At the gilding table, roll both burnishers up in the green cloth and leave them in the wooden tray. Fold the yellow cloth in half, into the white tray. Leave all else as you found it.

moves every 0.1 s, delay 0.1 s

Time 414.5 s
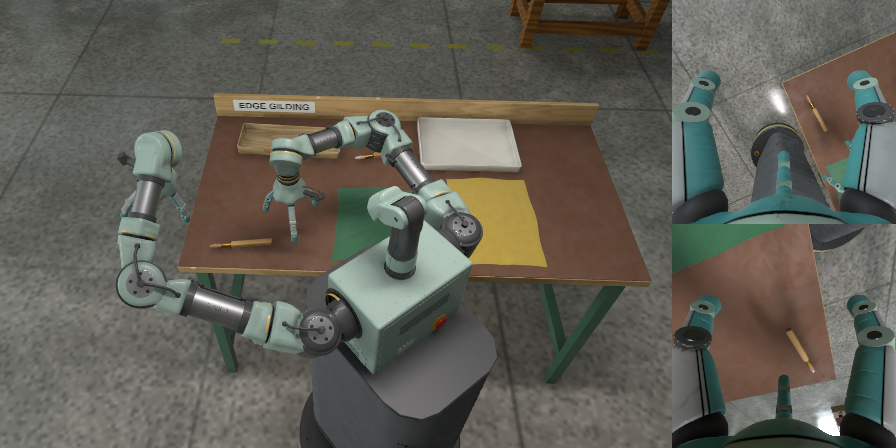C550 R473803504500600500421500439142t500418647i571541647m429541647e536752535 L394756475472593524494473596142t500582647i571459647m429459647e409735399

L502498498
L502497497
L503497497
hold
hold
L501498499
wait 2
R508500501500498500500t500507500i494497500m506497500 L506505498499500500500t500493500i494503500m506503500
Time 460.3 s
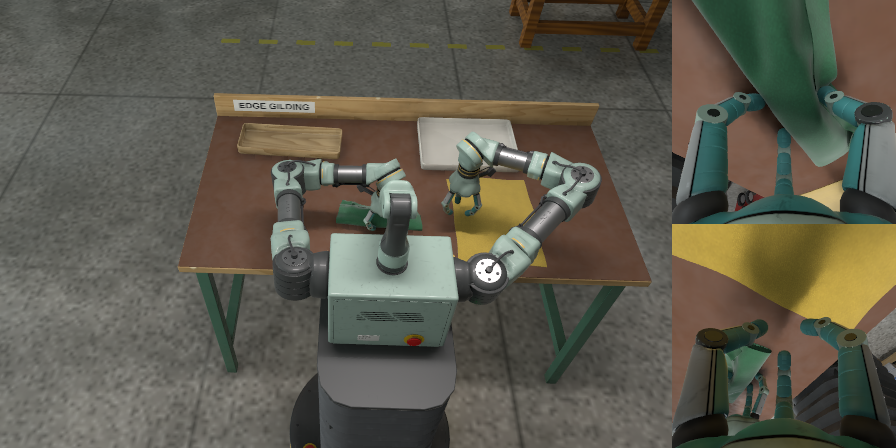C550 R597817525500600500493500400043t500471646i526515647m475515647e655753486 L541837526501600508510492599061t500550648i528483646m472484647e471783519

Lt500492501
Lt500491501
Lt500491500
Lt500491500
Lt500490500
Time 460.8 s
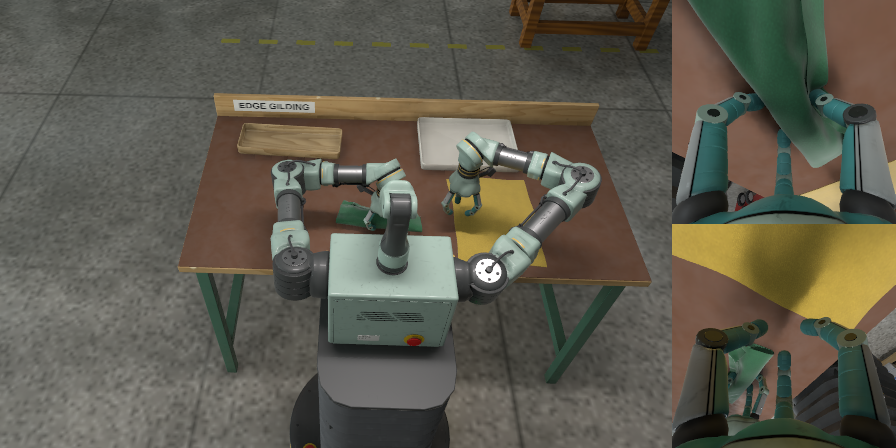C550 R597817525500600500493500400043t500471646i526515647m475515647e655753486 L541837526501600508510492599054t500541650i528483646m472484647e471782519

Lt500490500
Lt500490499
Lt500488498
Lt500488498
hold
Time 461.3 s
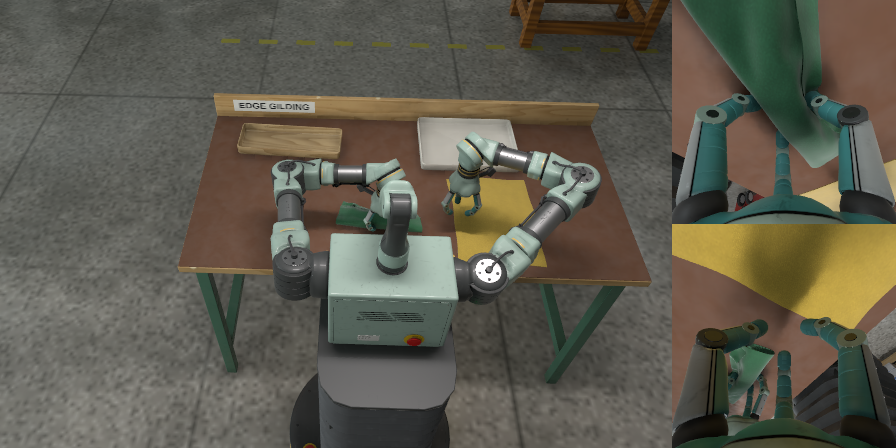C550 R597817525500600500493500400043t500471646i526515647m475515647e655753486 L541837526501600509510491599053t500535651i528480647m472481647e471782519

Lt500488498
hold
Lt500488498
L499500498
Lt500488498
Lt500487497
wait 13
L499490499
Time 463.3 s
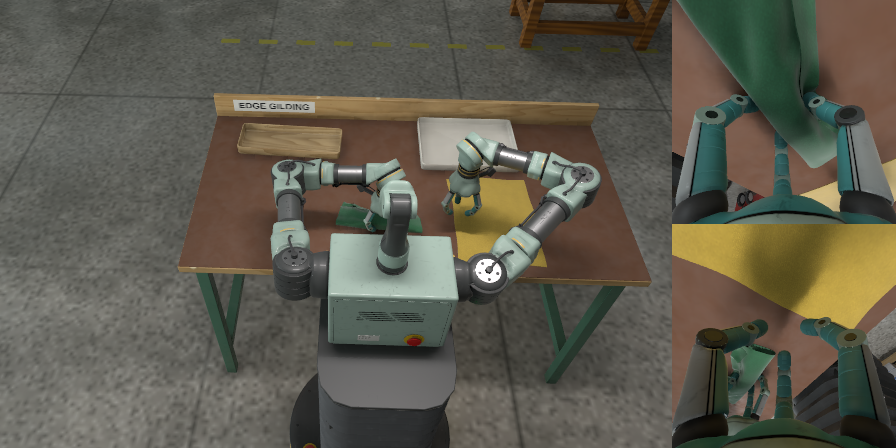C550 R597817525500600500493500400043t500471646i526515647m475515647e655753486 L541837526501600509510491599053t500533651i528478647m472479647e471782519

L499479499
L499467499
L499460499
L494458501
L488459505
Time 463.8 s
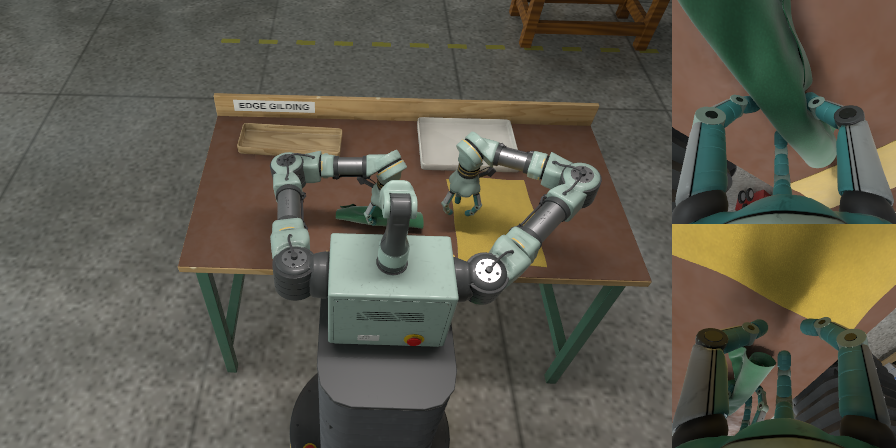C550 R597817525500600500493500400043t500471646i526515647m475515647e655753486 L541829526501600508510492599053t500532651i528478647m472479647e471776520

L475467511t500487497e477481497
L463475518499500500500
L452485523498499500500
L446492525
L444496526498499500500
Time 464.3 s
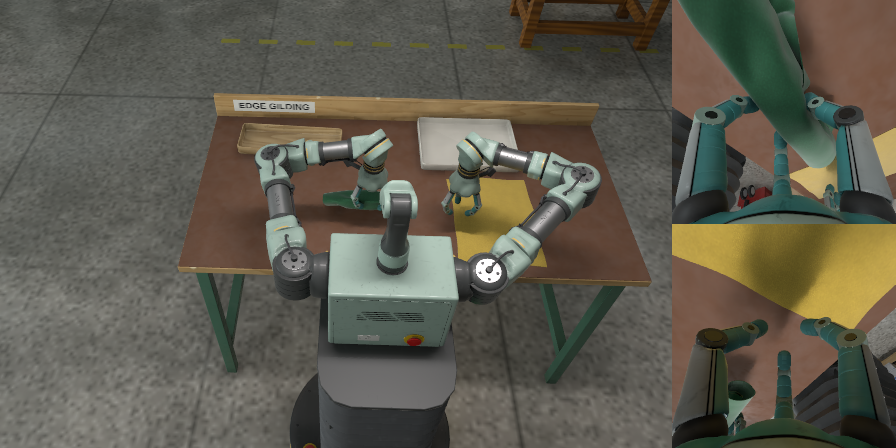C550 R597817525500600500493500400043t500471646i526515647m475515647e655753486 L529816533501600507510493599053t500532651i528477647m472478647e462768518

L444498527499499500500
L445498527499499500500
L445498526499499500500
L445498526498499501500
L444498526
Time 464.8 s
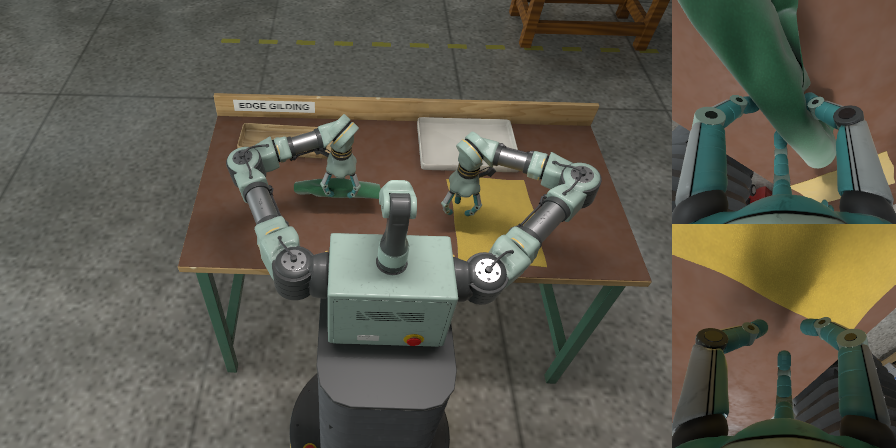C550 R597817525500600500493500400043t500471646i526515647m475515647e656753486 L506815545501600505509495600053t500532651i528477647m472478647e444766513

L444498527499499501500
L444498527499499500500
L445498527499499500500
L445498526498498500500
L449497524
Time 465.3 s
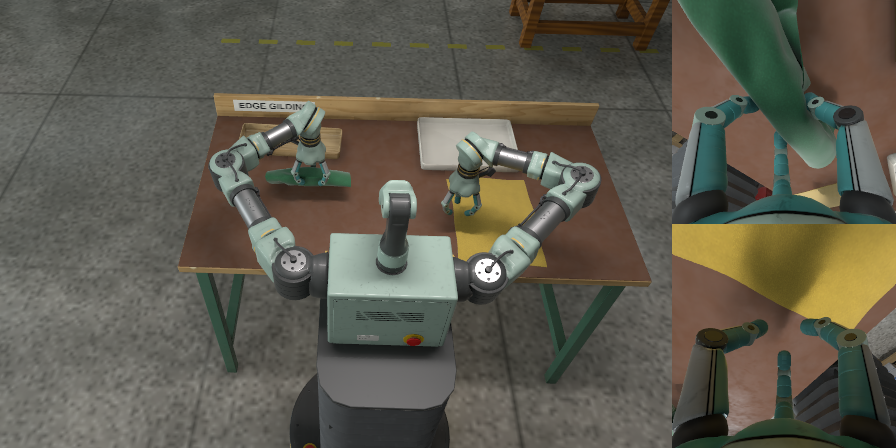C550 R597817525500600500493500400043t500471646i526515647m475515647e656753486 L483815557500600502507498600053t500532651i528477647m472478647e433763507

L454497522
L465497516
L476498510500500501500
L488498505
hold
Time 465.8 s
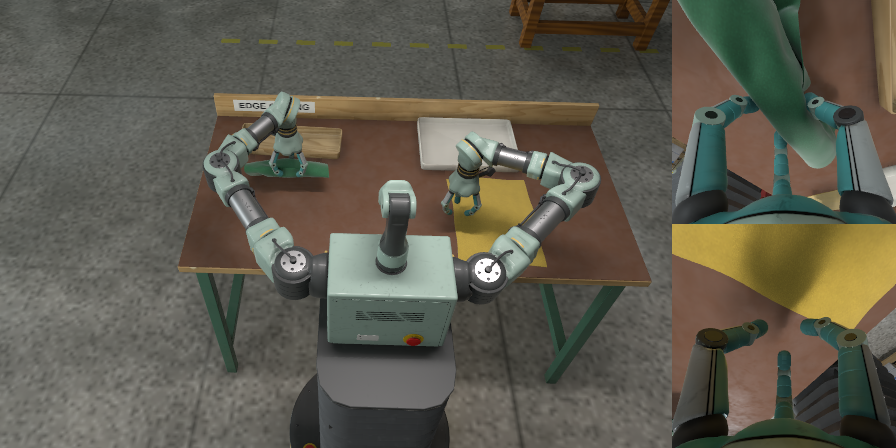C550 R597817525500600500493500400043t500471646i526515647m475515647e656753486 L467815565500600500506500600053t500532651i528477647m472478647e430761505

hold
hold
hold
hold
L501498498
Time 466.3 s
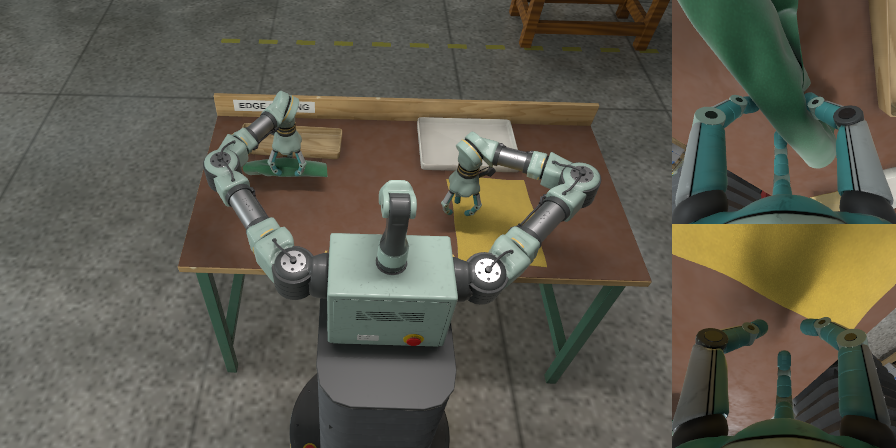C550 R597817525500600500493500400043t500471646i526515647m475515647e656753486 L467815566500600500506500600053t500532651i528477647m472478647e430761505

hold
hold
hold
hold
hold
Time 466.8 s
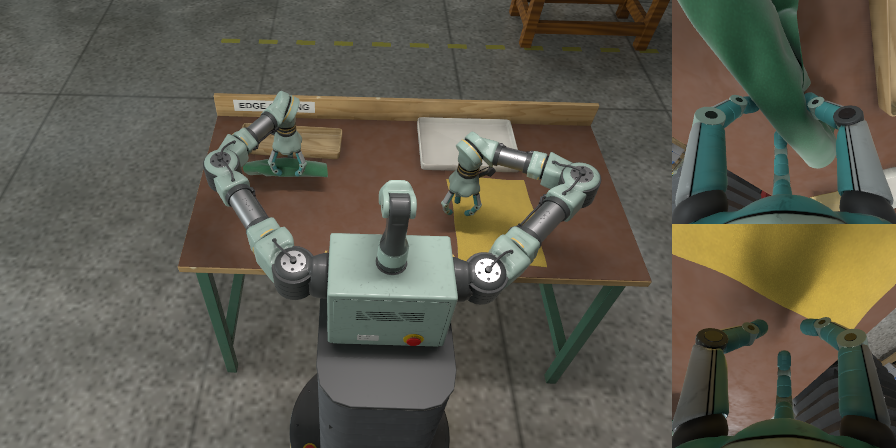C550 R597817525500600500493500400043t500471646i526515647m475515647e656753486 L467815566500600500506500600053t500532651i528477647m472478647e430761505

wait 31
B502501500
B504502499
B506503499
L500500500 B507504499
B509505499
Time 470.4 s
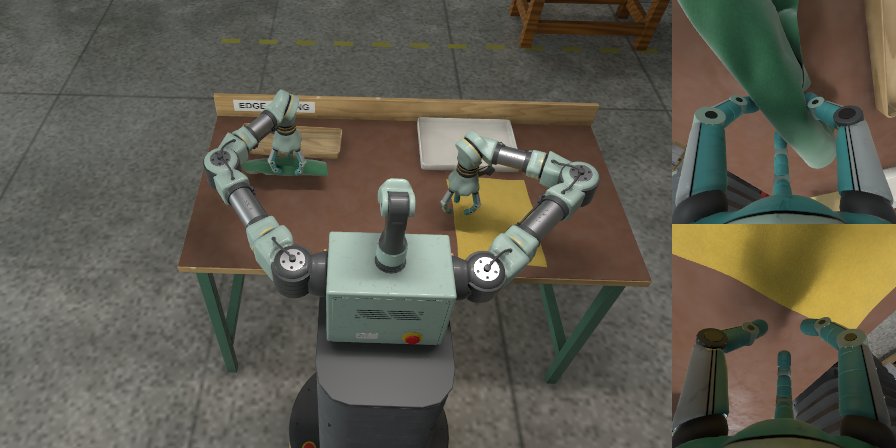C550 R596817527500600500493500400043t500471646i526515647m475515647e655753487 L467815568500600500506500600053t500532651i528477647m472478647e430761507

B509505499
B509505499
B508504499
B507503499
B505502500
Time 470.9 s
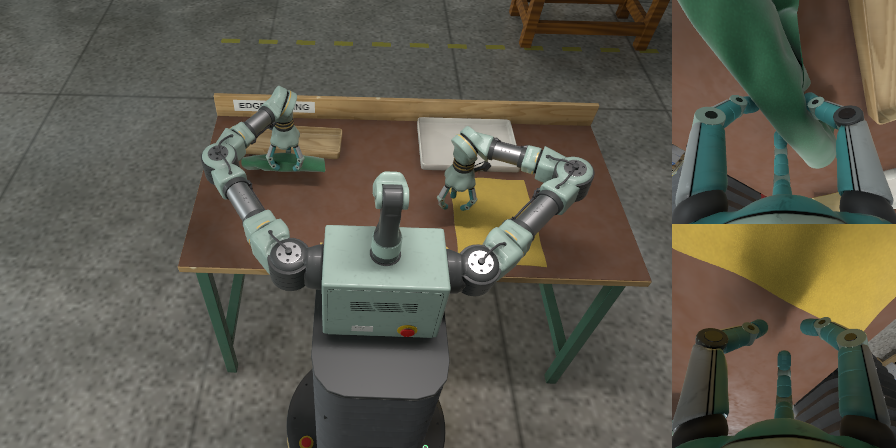C550 R594817531500600500492500400043t500471646i526515647m475515647e653753491 L465815572500600500507500600053t500532651i528477647m472478647e428761511

hold
hold
hold
hold
hold
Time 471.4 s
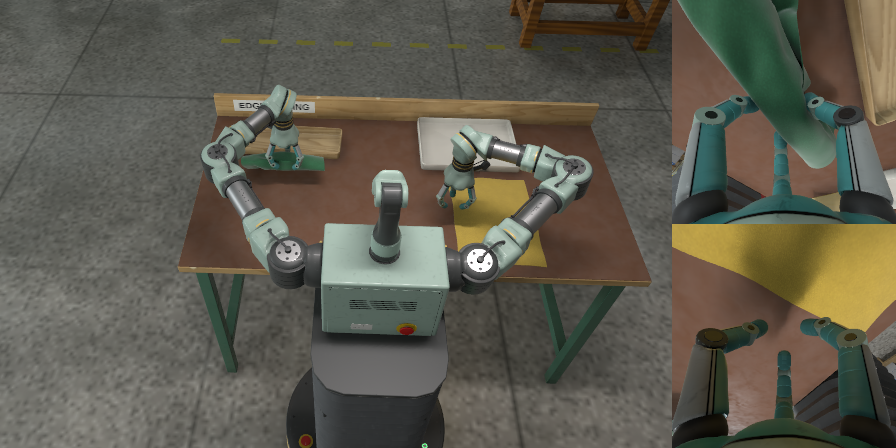C550 R594817532500600500492500400043t500471646i526515647m475515647e653753493 L464815573500600500507500600053t500532651i528477647m472478647e427761513

hold
hold
L500500502503500500500
L500501506507500500500
L500503512513500500500
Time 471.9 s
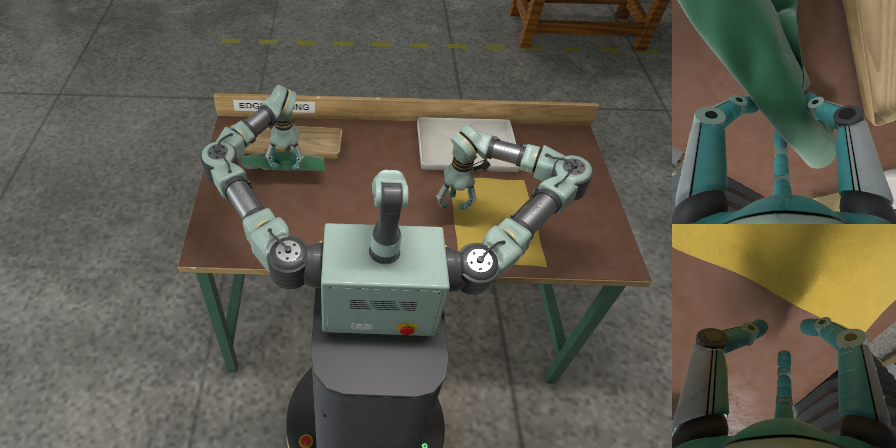C550 R594817532500600500492500400043t500471646i526515647m475515647e653753493 L465815574500600502507498600053t500532651i528477647m472478647e427761513

L501504517518500499500
L501506521521500499500
L501507524522500499500
L501508530521500499500
L501509535519500499500
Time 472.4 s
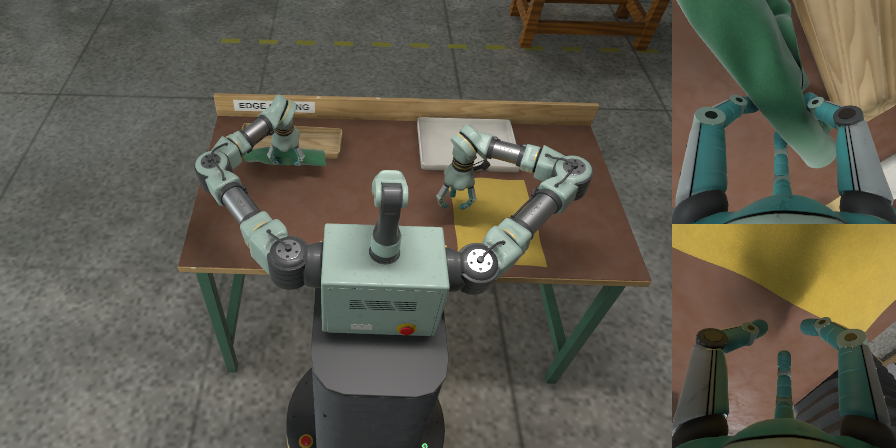C550 R594817532500600500492500400043t500471646i526515647m475515647e653753493 L465818583501596527506473596053t500532651i528477647m472478647e423767510

L502508540515500499500
L502508543511500499500
L502507544506500500500
L502507544
L502508540
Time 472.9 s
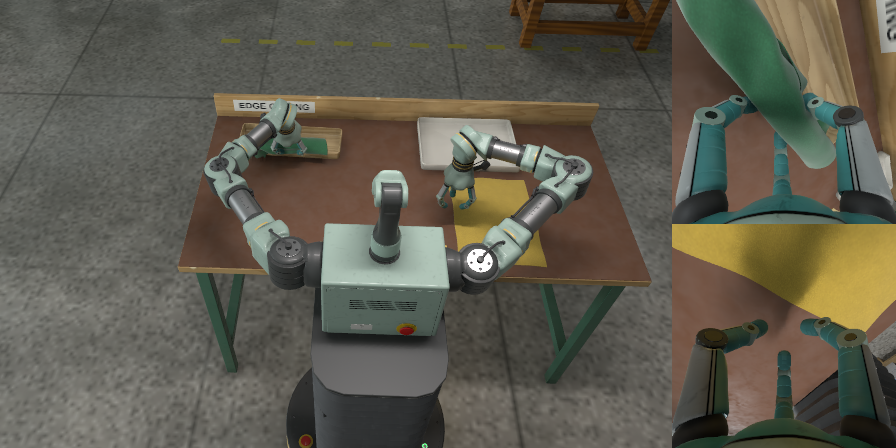C550 R594817532500600500492500400043t500471646i526515647m475515647e653753493 L466822601503590543506457590053t500531651i528477647m472478647e428773513

L501509535
L501511527
L500512521
L501514517
L500515516
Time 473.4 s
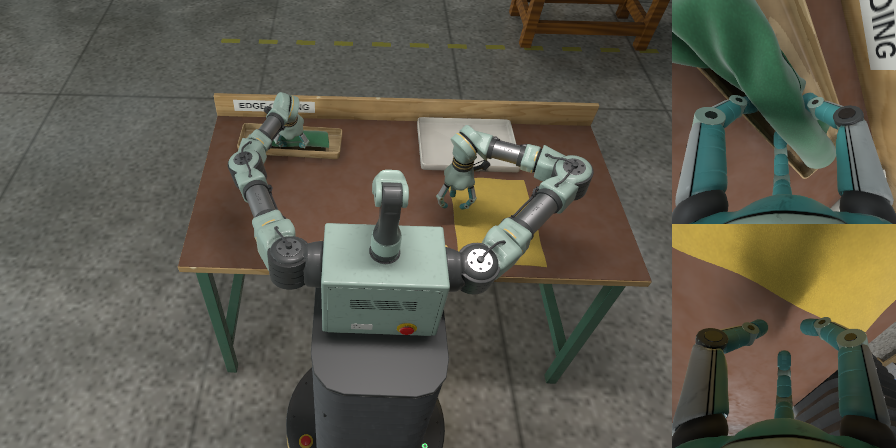C550 R594817532500600500492500400043t500471646i526515647m475515647e653753493 L467827614503590543506457590053t500531651i528477647m472478647e443775521

L500515514
L500514513
L500509508
hold
hold
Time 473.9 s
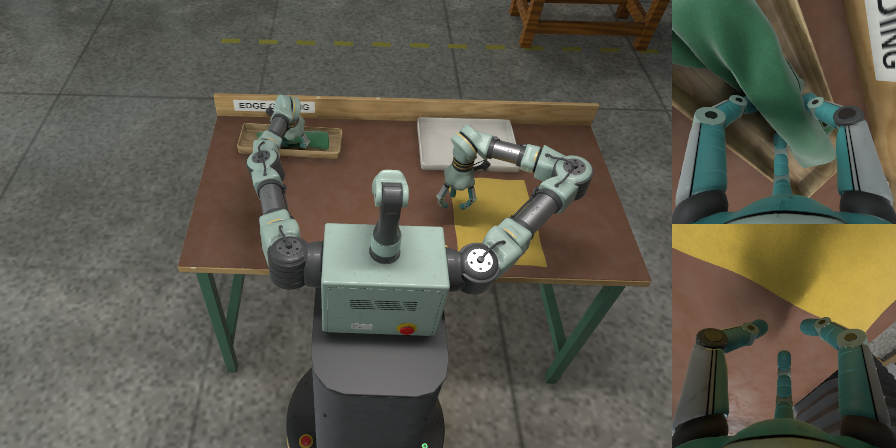C550 R594817532500600500492500400043t500471646i526515647m475515647e653753493 L468834621503590543506457590053t500531651i528477647m472478647e455778524

L500498497
hold
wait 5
Lt500500495i499508499m501507499
L500497497t500508494i506505499m494504499
L500496497t500508494i507505499m493504499
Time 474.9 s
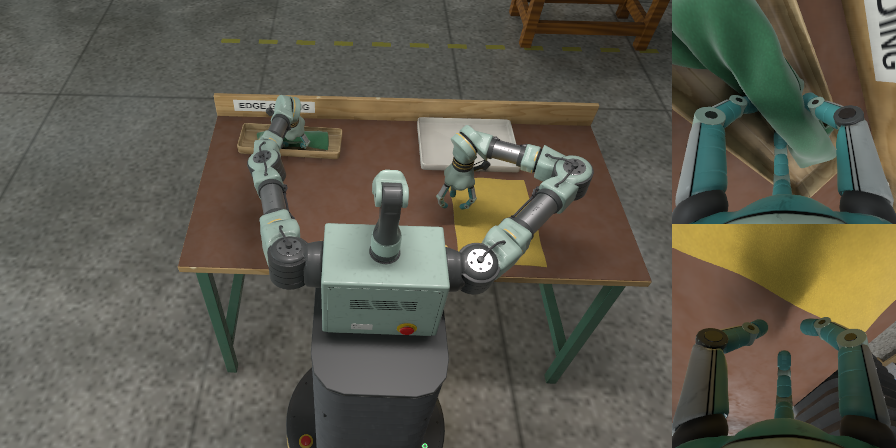C550 R594817532500600500492500400043t500471646i526515647m475515647e653753493 L468834621503590544506456590053t500533650i528478647m472478647e456778525

L500495497t500506496i507503500m493502500
L500495497t500502500i503500500m497499500
L500496497t500502502i499499500m502499500
L500496497t500496502i492502499m509503499
L500495497t500490499i486506496m515507496
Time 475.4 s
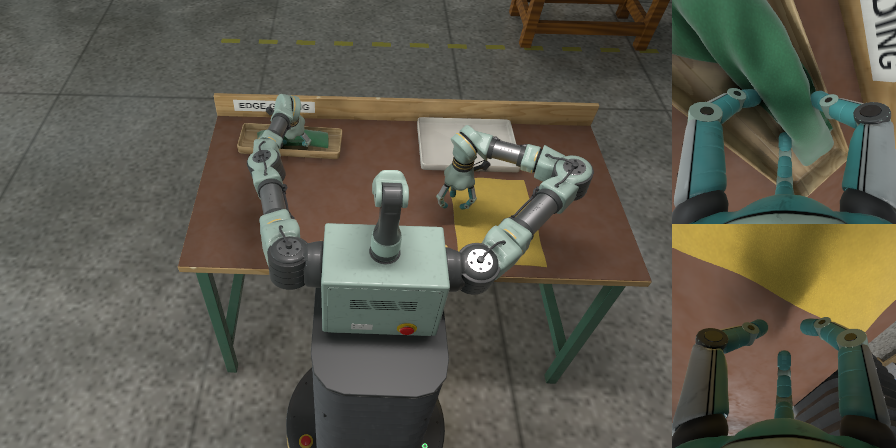C550 R594817532500600500492500400043t500471646i526515647m475515647e653753493 L468832621503590544506456590063t500541645i535482646m465481646e455777525

L500488496t500487497i483509495m516509495
L500480495t500491499i490506498m509505498
L499470491t500497501i497502501m502501501
L499465486i501499502
L499466477t500506502i511493504m489493504
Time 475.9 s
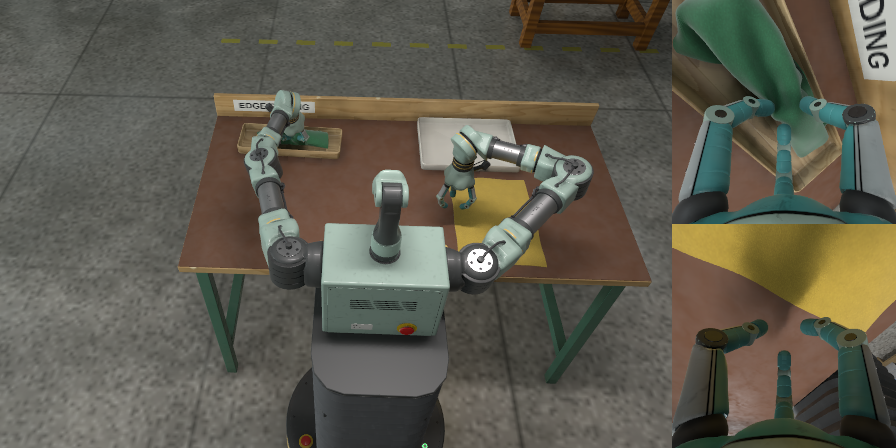C550 R594817532500600500492500400043t500471646i526515647m475515647e653753493 L468827620503590544506456590032t500529645i519490643m481489643e453774524

L499472470t500510502i515491503m486492503
L498480468t500509501
L499487473
L499492482
hold
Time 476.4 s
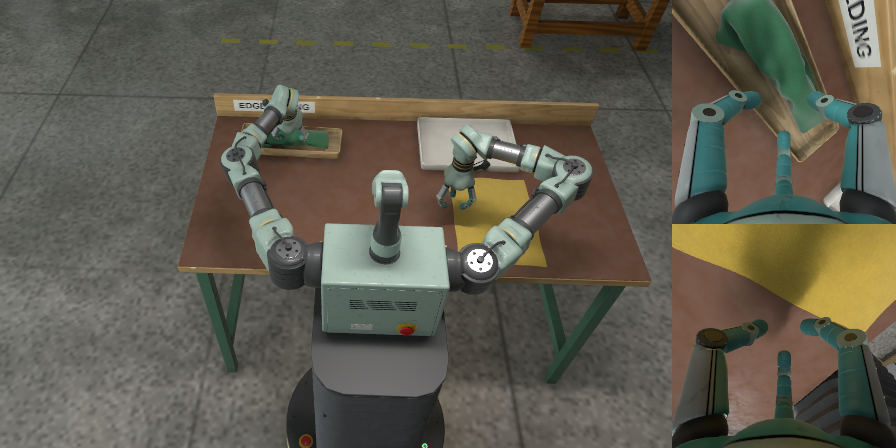C550 R594817532500600500492500400043t500471646i526515647m475515647e653753493 L467817610502590544506456589060t500539647i533481647m468481647e438770519

hold
hold
hold
hold
R499499499500503500500t500502501i498499500m501499500 L504499494500497499500t500496500i496502500m504502500
R497500499500507500500t500503499i494497498m505497498 L508500489499493498500t500488500i490506500m509505500
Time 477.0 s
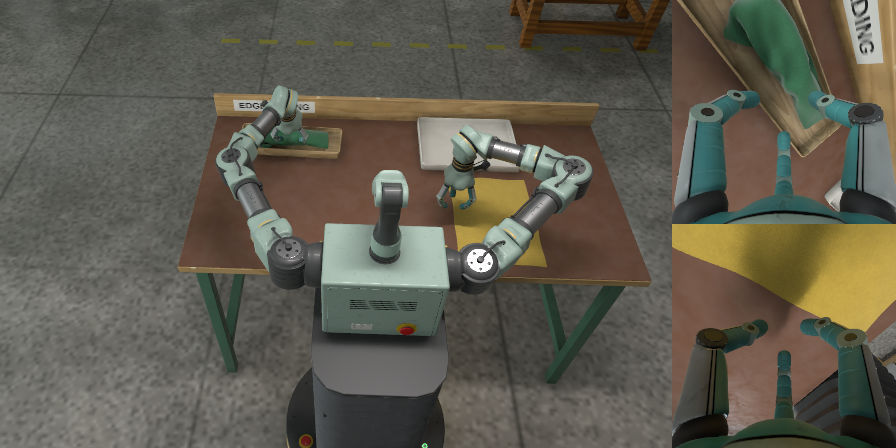C550 R594817532500600500492500400043t500471646i526515647m475515647e653753493 L467816608503590544506456590061t500539647i534480647m467481647e436769518

R494500500500514500500t500502500i498499500m501499500 L514501479497487497500t500496499i495503499m505503499
R492501500500520500500t500504499i495497498m505497498 L519501472496482496500t500498500i498501500m502501500
R491501500500525500500t500500501i501501501m499500501 L524501465495478495500t500499500i499501500m501501500
R490502500500527500500 L527502461494475495500t500492499i492505498m507504498
R489502500500528500500 L529502458493474494500t500497500i497502500m503502500
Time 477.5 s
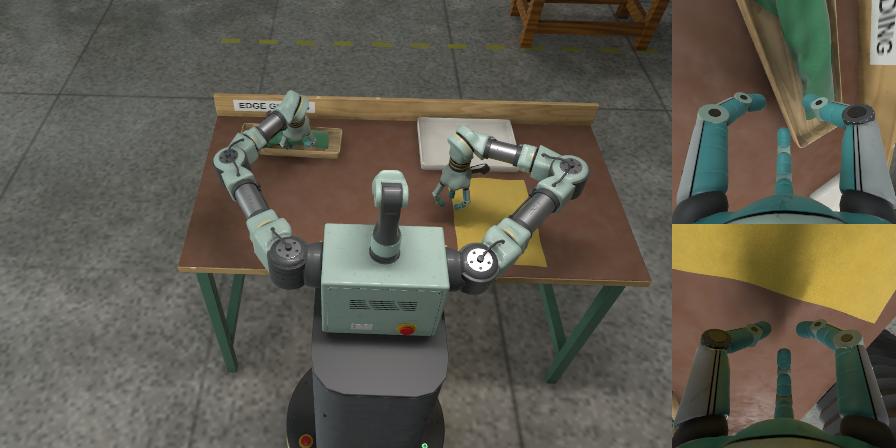C550 R592818532500600500472500404034t500475646i521512646m479512645e651755494 L472817600499591541487460591047t500532647i528484647m473484647e434769517

R489502501501528500500t500499500 L530502457493473494500t500498499i497502499m503502499
R489502501501529500500 L530502457493473494500t500494498i492504497m508505497
R489503501500529500500e494506507 L529503458493473494500t500498500i498501500m502501500e510506505
R488502501500529500500e490507510 L529503458493473494500t500495499i494503498m506503498
R489502501500529500500 L529503458493473493500t500503501i505497502m495497502
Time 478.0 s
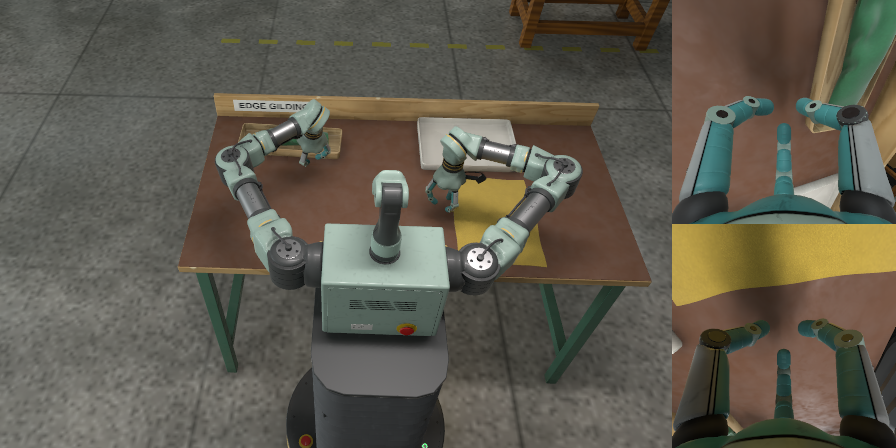C550 R587819533500600500433500426038t500473647i523514647m477513647e648758498 L485818580492595529447472580030t500525645i520489645m481489645e435769518

R489502500500529500500 L529502458493472493500t500503501
R489503500500529500500 L529502458493473494500m495497502e510502505
R488503500500529500500 L529503458493473494500i502499501e512502506
R489502501500529500500 L528502458493473494500e513506506
R488502501500528500500 L528502458494473494500e512513505
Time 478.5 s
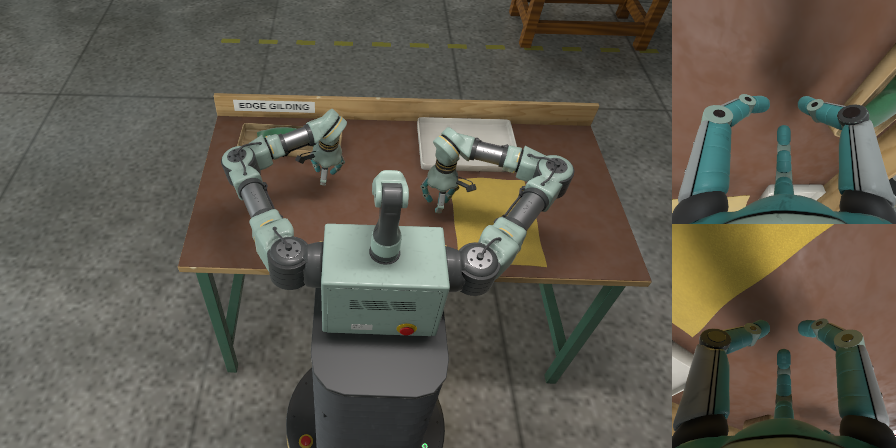C550 R582821534500600500408500460038t500473647i523514647m477513647e645761501 L497820562492598516418484555038t500527646i524486646m477487646e439771519

R489502501500528500500 L529502458494473494500e512511505
R490502500501525500500 L528503458494473494500e513512505
R492501500501522500500 L527503459493473494500e511512504
R494500500500516500500 L525502463494476494500
R496500500500510500500 L520501469495480495500
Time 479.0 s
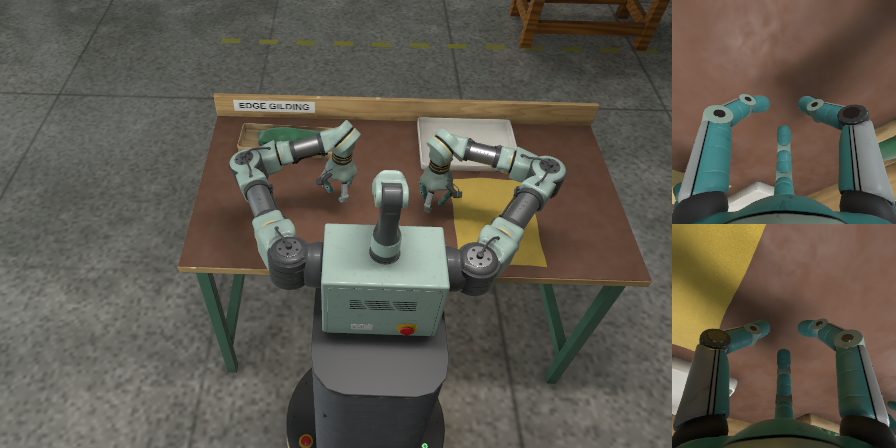C550 R578822535500600500400500496038t500473647i523514647m477513647e642764504 L508822544496600505402495520038t500527646i524486647m477486646e444775521

R497499499500505500500 L515501478496486496500e507507502
L509500486497491498500e503503501
Le502499501
R500499499 L501499496500498499500
L500499498
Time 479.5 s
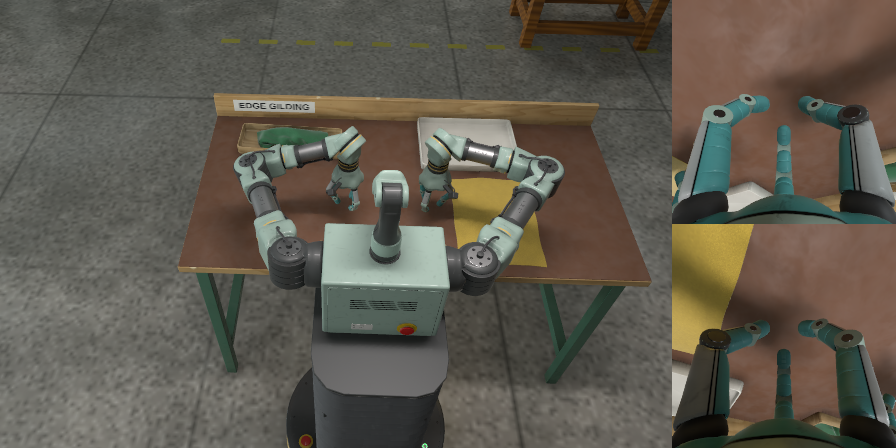C550 R578822535500600500400500503038t500473647i523514647m477513647e641765505 L513822536499600500400499503038t500527646i524486647m477486646e446778522

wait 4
L499499499
hold
hold
L499499499 B500498500
B500490500
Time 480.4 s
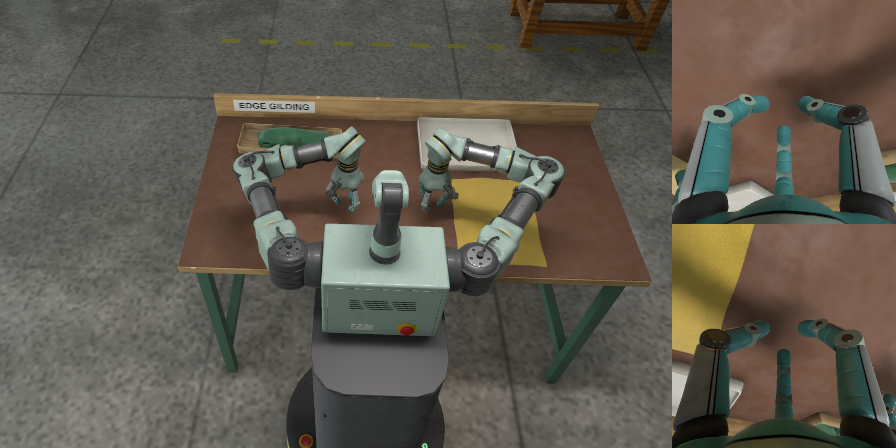C550 R578822535500600500400500503038t500473647i523514647m477513647e641765505 L513822536500600500400500503038t500527646i524486647m477486646e446778522

B500479500
B501468500
B501458500
B501448500
B500440500
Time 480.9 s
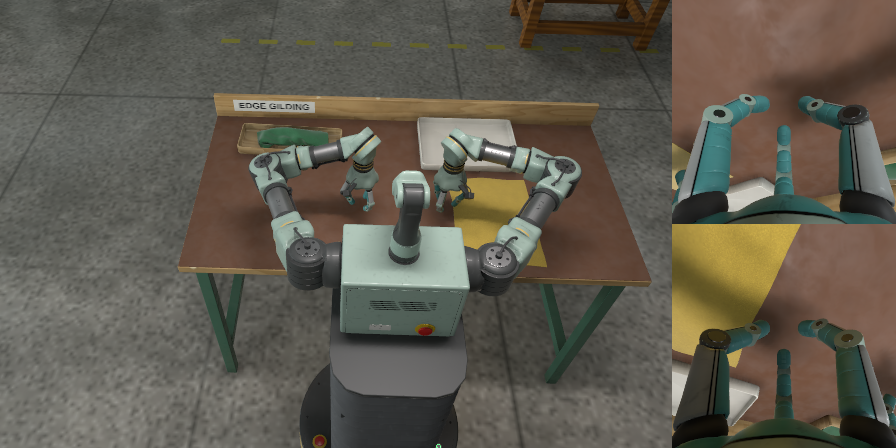C550 R592822535500600500400500503038t500473647i523514647m477513647e653765504 L527823536500600500400500503038t500527646i524486647m477486646e458778522

B500435500
B500431500
B501429500
B501429500
B501431500
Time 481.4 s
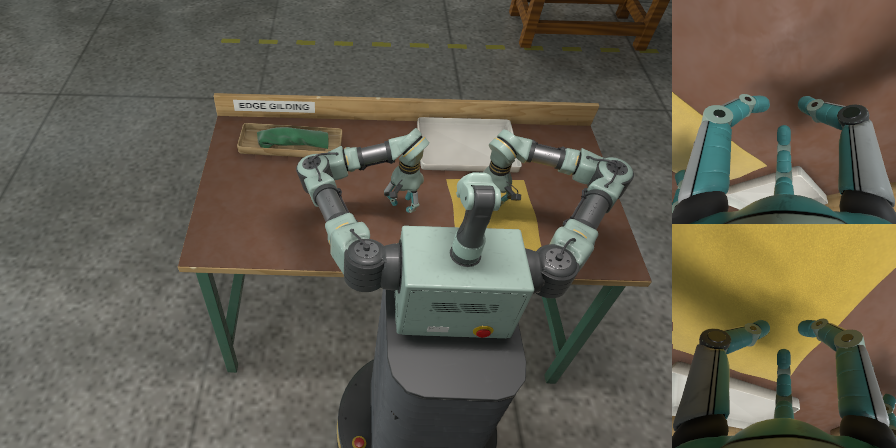C550 R626822534500600500400500503038t500473647i523514647m477513647e686765504 L561822535500600500400500503038t500527646i524486647m477486646e490778520

B500435500
B500440500
L498499499500500500500 B500448500
B501457500
B501467500
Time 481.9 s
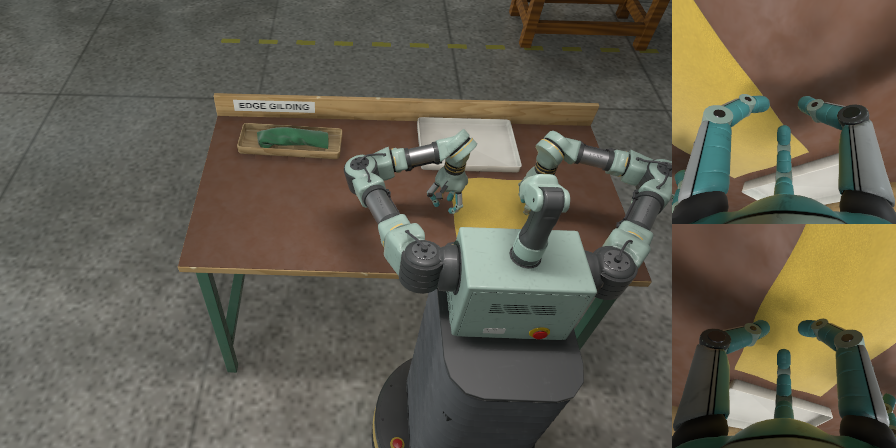C550 R657822533500600500400500503038t500473647i523514647m477513647e717765503 L592822534500600500400500503038t500527646i524486647m477486646e522778519

B500477500
B500489500
hold
hold
hold
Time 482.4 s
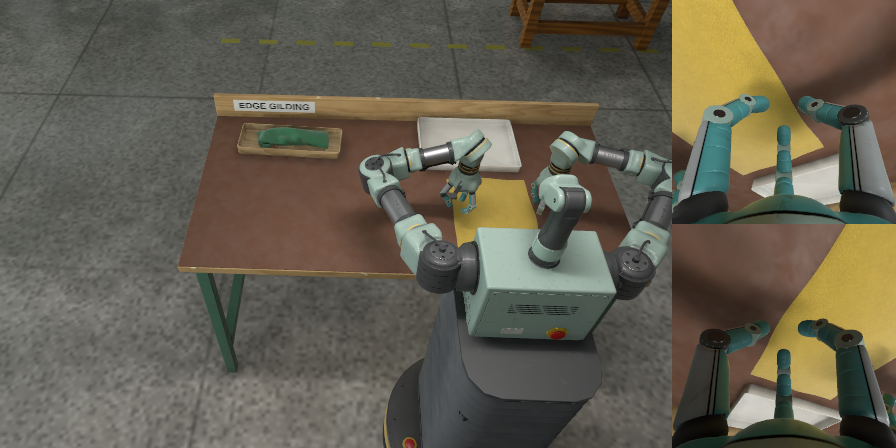C550 R664822533500600500400500503038t500473647i523514647m477513647e727765503 L599822534500600500400500503038t500527646i524486647m477486646e532778519

hold
hold
hold
hold
hold
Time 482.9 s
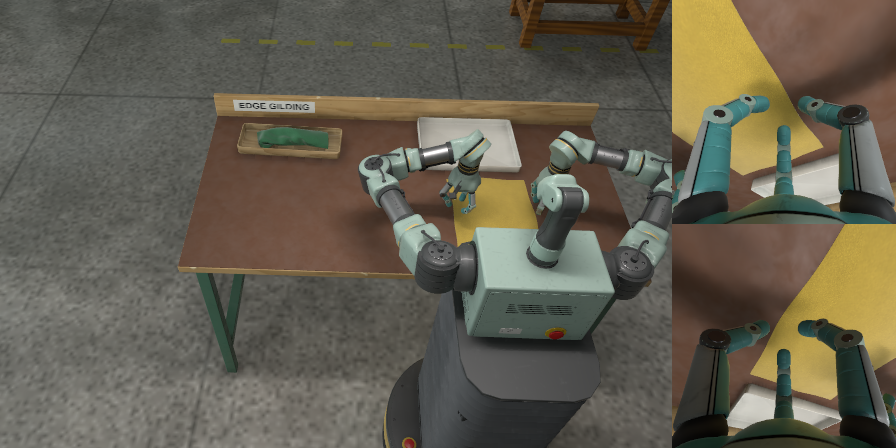C550 R664822533500600500400500503038t500473647i523514647m477513647e727765503 L599823534500600500400500503038t500527646i524486647m477486646e532778519

R499511499t500498500i502501500m498502500 L499511499t500503500i502499500m498499500
R499523499 L500523498
R500535499i502501500m498501500 L500535498
R500537500500500500500 L500537499
R500532499 L499531499
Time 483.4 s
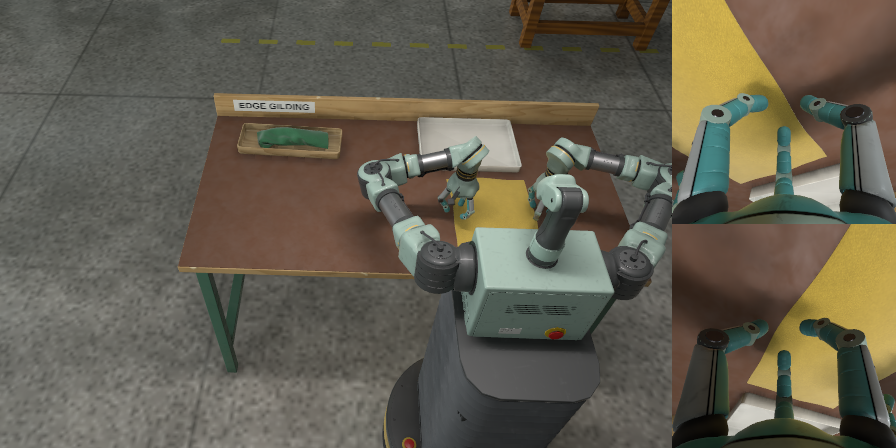C550 R664830533500600500400500503042t500471647i525515647m475515647e727769503 L599830534500600500400500503043t500530646i526485647m475486646e532783519

R499523499 L499523499
R499512499 L499512498
L500505498
R500503499
Rm500501500
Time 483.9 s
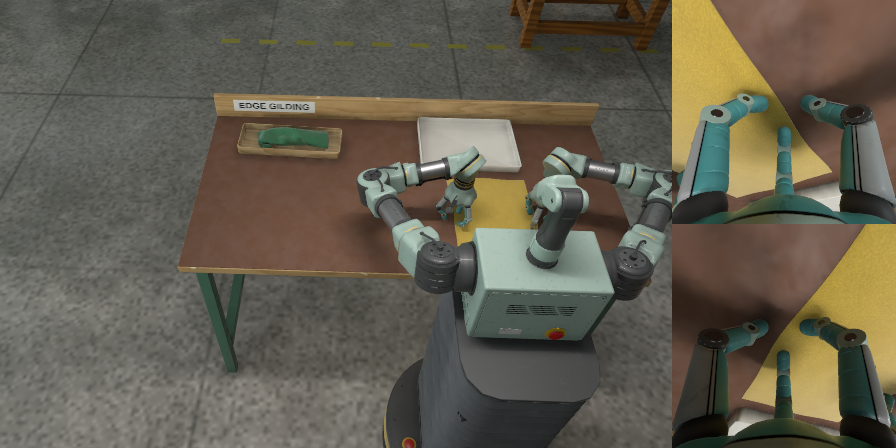C550 R664837533500600500400500503042t500471647i525514646m475514646e727775503 L599837534500600501400500503042t500530646i525485646m474486646e532789517

hold
Rm499502501 Lm500499501
Rt500505500i496499501m504499501 Lt500496501i497502501m503501501
R500502499 L500502499
R499502499t500505500i496498500m504499500 L501502499t500495500m504502500
Rt500505500i496498500m505498500 Lt500494500i496502500m505502500
R498502499t500505500i496497500 L501503499t500494500i496502500m504502500
